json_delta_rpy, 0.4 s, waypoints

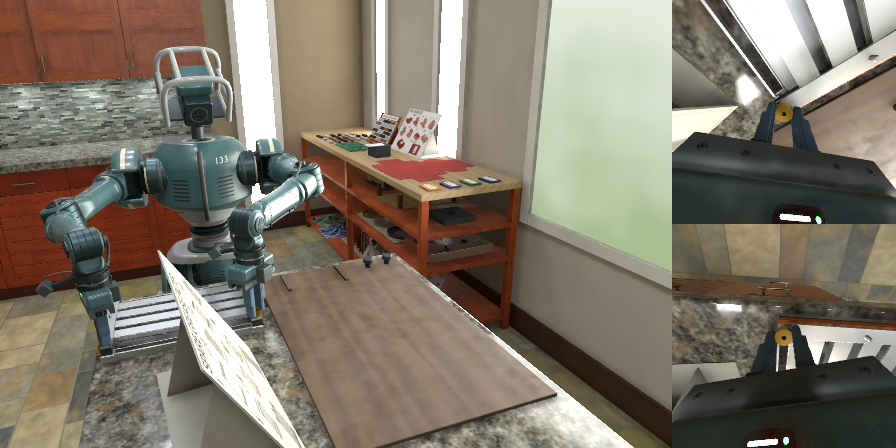R 621 -227 971, 0 0 -100, -93 -36 0, 22. L 598 92 972, 0 0 -100, -74 67 0, 22. Base. Camera 1631 36 1524, -92 22 -33, 25 97 -3

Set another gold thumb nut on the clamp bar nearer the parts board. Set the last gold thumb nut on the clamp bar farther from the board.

{"right": {"position": {"x": 0.0, "y": 0.0, "z": -0.8}, "rotation": {"roll": 0.0, "pitch": 0.0, "yaw": -48.1}, "grip": 0.00}, "left": {"position": {"x": 0.2, "y": 0.0, "z": -1.9}, "rotation": {"roll": 0.0, "pitch": 0.0, "yaw": -49.7}, "grip": 0.00}}
